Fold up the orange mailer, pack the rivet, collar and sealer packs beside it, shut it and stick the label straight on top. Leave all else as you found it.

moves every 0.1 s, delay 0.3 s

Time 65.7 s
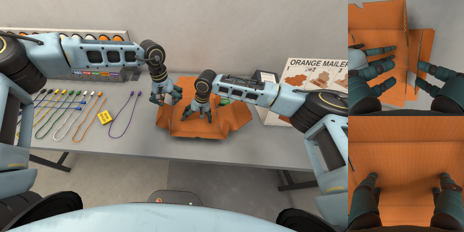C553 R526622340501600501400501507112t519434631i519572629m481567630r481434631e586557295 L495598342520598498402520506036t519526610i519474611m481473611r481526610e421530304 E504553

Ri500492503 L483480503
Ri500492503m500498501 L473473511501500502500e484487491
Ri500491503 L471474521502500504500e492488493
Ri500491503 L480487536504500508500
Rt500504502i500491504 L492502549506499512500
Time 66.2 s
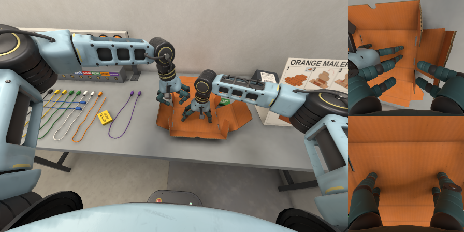C553 R526622340500600501400500507112t518434631i519569630m481566631r481433631e586557295 L496594342520598499402520506036t519526611i519474611m481473611r481526611e420528303 E504553

Ri500491504m500499501 L501516555506499514500
Rr500508503 L505525554507499513500
Ri500490504 L504534544505499510500
Rt500505502r500509503 L503540532504500506500
Ri500489504 L502544521
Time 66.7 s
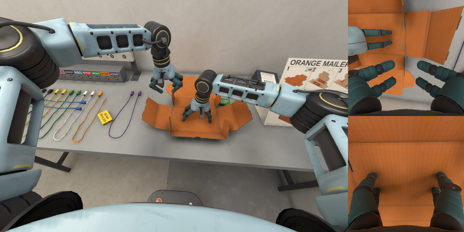C553 R526622340500600501400500507112t518433631i519568630m481566631r481433631e586557295 L490593361506600505400506506036t519526611i519474611m481473611r481526611e432530306 E504553

Rr500509502 L501545513
L501543507
Ri500488503 L500538504
Ri500488504 L500526502
Ri500488504
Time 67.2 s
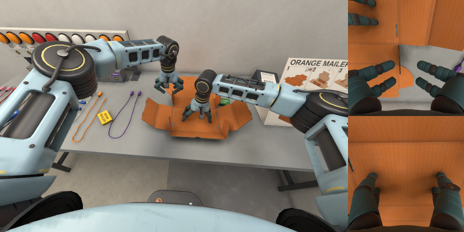C553 R526622340500600501400500507112t518434631i519568631m481566631r481434631e586557295 L491610370501600508400500506036t519526611i519474611m481473611r481526611e442541309 E504553

Ri500488504 L501506500
Rm500499500r500508503
hold
Rm500499500
R502504499t500505501i500487504m500500501 L500493500
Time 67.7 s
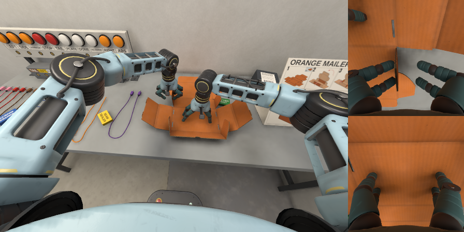C553 R526622340500600501400500507112t518434631i519567631m481566631r481434631e586557295 L491616370501600508400500506036t519526611i519474611m481473611r481526611e442544309 E504553

R503493499e503493499 L501480500
R510488498t500505501r500508503 L501467499
R520490497500499500500m500499500 L500456496500500498500
R522497496t500498500i500498501r500498500 L491456485499500493500
R516506496t500496499i500508498m500500499r500494498 L476464471497500485500
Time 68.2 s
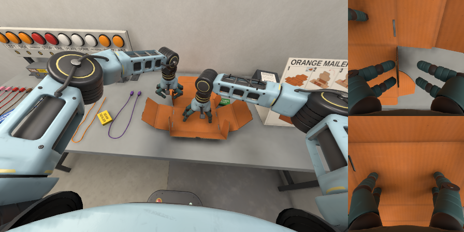C553 R527621339500600500400500507103t518438632i519557634m481566632r481440633e587555293 L491610369501600508400500506036t519526611i519474611m481473611r481526611e442541307 E504553

R507512498t500496499i500510497r500493498 L462475459495501477500
R502515499 L453483452493501472500
R499513500i500506498r500497499 L450489449493502470500
Ri500506498 L450494450492502469500
L452506459493502469500
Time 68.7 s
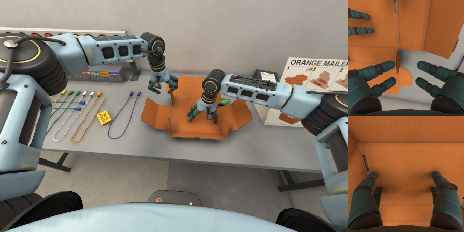C553 R533622339499600501400499506111t519434631i519562633m481566631r481436632e592556291 L480598357526597504404526507036t519526611i519473611m481473611r481526611e416534303 E504553

Ri500508497r500498499 L454522473494501471500
Rr500497499 L464535486496501475500
Ri500509496m500501500r500497498 L481542494497500481500
R500512499i500509496 L501540498498500487500
Ri500510496 L519534499e506514509
